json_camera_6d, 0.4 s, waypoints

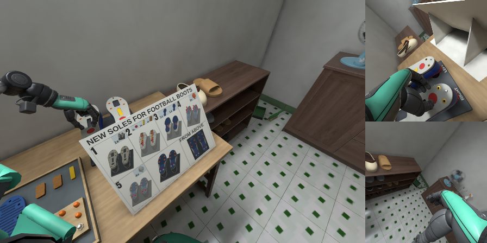R 462 -157 137, 3 71 70, 34 -67 66, 96, tips 15 -12 123, 21 106 124, 4 106 125, -13 107 122, -28 104 102. L -373 13 555, -4 74 67, -81 36 -46, 24, tips 15 -27 125, 23 -66 126, 6 -67 125, -10 -40 66, -21 -39 60. Base. Head 20 39. Camera 553, -4 -71 -71
{"right": {"position": [0.462, -0.157, 0.137], "rotation": [-0.940, -0.215, 0.263, 0.338, -0.670, 0.661], "gripper": 0.096, "thumb": [0.015, -0.012, 0.123], "index": [0.021, 0.106, 0.124], "middle": [0.004, 0.106, 0.125], "ring": [-0.013, 0.107, 0.122], "little": [-0.028, 0.104, 0.102]}, "left": {"position": [-0.373, 0.013, 0.555], "rotation": [0.583, 0.561, -0.588, -0.812, 0.361, -0.459], "gripper": 0.024, "thumb": [0.015, -0.027, 0.125], "index": [0.023, -0.066, 0.126], "middle": [0.006, -0.067, 0.125], "ring": [-0.010, -0.040, 0.066], "little": [-0.021, -0.039, 0.060]}, "base": [0.000, 0.000, 0.000], "head": [0.349, 0.681]}

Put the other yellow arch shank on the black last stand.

{"right": {"position": [0.462, -0.158, 0.136], "rotation": [-0.940, -0.215, 0.264, 0.338, -0.671, 0.660], "gripper": 0.096, "thumb": [0.015, -0.012, 0.123], "index": [0.021, 0.106, 0.124], "middle": [0.004, 0.106, 0.125], "ring": [-0.013, 0.107, 0.122], "little": [-0.028, 0.104, 0.102]}, "left": {"position": [-0.429, 0.082, 0.508], "rotation": [0.590, 0.550, -0.591, -0.807, 0.407, -0.428], "gripper": 0.024, "thumb": [0.015, -0.027, 0.125], "index": [0.024, -0.067, 0.126], "middle": [0.006, -0.067, 0.125], "ring": [-0.010, -0.040, 0.066], "little": [-0.021, -0.039, 0.059]}, "base": [0.000, 0.000, 0.000], "head": [0.349, 0.680]}
